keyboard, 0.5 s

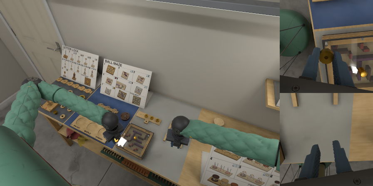R 168 846 389, 0 100 0, 96 0 -29, 24. L -177 888 449, 0 100 0, 72 0 69, 24. Base. Camera 989, -3 73 69, 100 4 0

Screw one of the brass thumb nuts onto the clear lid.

R> a1 L> d1 f15 x24
